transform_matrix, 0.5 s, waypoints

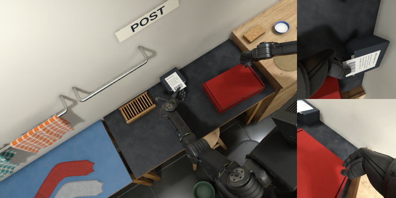R 451 -308 139, -17 18 -97, 95 -23 -21, 8, tips 12 29 104, 18 50 105, 4 50 105, -11 50 102, -23 53 91. L 636 14 76, 38 -92 -4, 2 -3 100, 0, tips 13 -36 103, 17 -44 104, 3 -46 104, -10 -42 102, -23 -43 92. Base. Camera 138 340 1502, 38 -10 -92, -67 -72 -19
right matrix: 0.261 0.950 -0.172 0.451 0.956 -0.229 0.184 -0.308 0.135 -0.213 -0.968 0.139; gripper: 0.008; thumb: 0.012 0.029 0.104; index: 0.018 0.050 0.105; middle: 0.004 0.050 0.105; ring: -0.011 0.050 0.102; little: -0.023 0.053 0.091
left matrix: 0.924 0.019 0.382 0.636 0.382 -0.032 -0.924 0.014 -0.005 0.999 -0.036 0.076; gripper: 0.000; thumb: 0.013 -0.036 0.103; index: 0.017 -0.044 0.104; middle: 0.003 -0.046 0.104; ring: -0.010 -0.042 0.102; little: -0.023 -0.043 0.092
base: 0.000 0.000 0.000

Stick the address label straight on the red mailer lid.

right matrix: 0.260 0.950 -0.172 0.451 0.956 -0.229 0.184 -0.309 0.135 -0.212 -0.968 0.140; thumb: 0.012 0.028 0.105; middle: 0.004 0.050 0.106
left matrix: 0.925 0.019 0.380 0.630 0.380 -0.031 -0.924 0.015 -0.005 0.999 -0.036 0.084; thumb: 0.015 -0.051 0.096; index: 0.017 -0.036 0.101; middle: 0.003 -0.043 0.103; ring: -0.010 -0.041 0.102
